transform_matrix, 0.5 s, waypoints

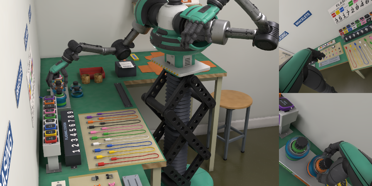R 549 -264 905, -1 0 -100, 99 -12 -1, 51, tips 15 14 124, 24 79 125, 6 80 125, -10 40 60, -21 39 54. L 235 476 1279, 0 0 -100, -100 0 0, 96, tips 15 12 123, 21 -106 124, 4 -106 125, -13 -107 122, -28 -104 102. Base. Camera 1032 1515 1634, -44 -81 -39, -88 48 0
right matrix: 0.121 0.993 -0.006 0.549 0.993 -0.121 0.000 -0.264 -0.001 -0.006 -1.000 0.905; gripper: 0.051; thumb: 0.015 0.014 0.124; index: 0.024 0.079 0.125; middle: 0.006 0.080 0.125; ring: -0.010 0.040 0.060; little: -0.021 0.039 0.054
left matrix: 0.001 -1.000 -0.001 0.235 -1.000 -0.001 -0.001 0.476 0.001 0.001 -1.000 1.279; gripper: 0.096; thumb: 0.015 0.012 0.123; index: 0.021 -0.106 0.124; middle: 0.004 -0.106 0.125; ring: -0.013 -0.107 0.122; little: -0.028 -0.104 0.102
base: 0.000 0.000 0.000

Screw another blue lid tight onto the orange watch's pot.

right matrix: 0.941 0.338 -0.007 0.549 0.338 -0.941 -0.001 -0.264 -0.007 -0.002 -1.000 0.905; gripper: 0.036; thumb: 0.017 0.044 0.117; index: 0.022 0.065 0.123; middle: 0.006 0.066 0.122; ring: -0.010 0.040 0.058; little: -0.021 0.040 0.052
left matrix: 0.001 -1.000 -0.001 0.236 -1.000 -0.001 0.000 0.476 0.000 0.001 -1.000 1.279
